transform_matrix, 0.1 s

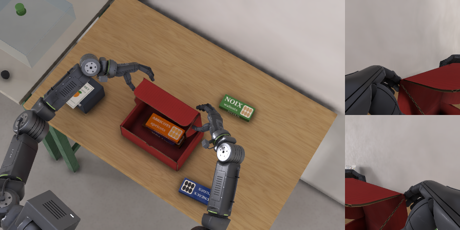R 683 -114 220, -3 77 -64, 91 29 30, 55, tips 11 5 104, 17 73 106, 3 73 105, -10 73 102, -22 72 92. L 688 109 222, -5 -76 -64, -90 32 -30, 55, tips 11 -5 105, 18 -73 105, 3 -74 106, -10 -73 102, -23 -75 92. Base. Camera -5 -433 1905, 35 21 -91, 55 -84 1
right matrix: -0.414 0.910 -0.031 0.683 0.569 0.285 0.771 -0.114 0.711 0.302 -0.635 0.220; gripper: 0.055; thumb: 0.011 0.005 0.104; index: 0.017 0.073 0.106; middle: 0.003 0.073 0.105; ring: -0.010 0.073 0.102; little: -0.022 0.072 0.092
left matrix: -0.436 -0.898 -0.055 0.688 -0.560 0.319 -0.765 0.109 0.705 -0.303 -0.642 0.222; gripper: 0.055; thumb: 0.011 -0.005 0.105; index: 0.018 -0.073 0.105; middle: 0.003 -0.074 0.106; ring: -0.010 -0.073 0.102; little: -0.023 -0.075 0.092
base: 0.000 0.000 0.000

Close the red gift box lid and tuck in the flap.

right matrix: -0.415 0.909 -0.034 0.650 0.564 0.286 0.775 -0.111 0.714 0.303 -0.631 0.194; thumb: 0.013 0.006 0.105; index: 0.018 0.074 0.105; ring: -0.011 0.073 0.102; little: -0.023 0.075 0.092
left matrix: -0.437 -0.898 -0.059 0.654 -0.555 0.320 -0.768 0.108 0.708 -0.302 -0.638 0.195; thumb: 0.013 -0.005 0.105; index: 0.018 -0.074 0.105; little: -0.023 -0.075 0.091
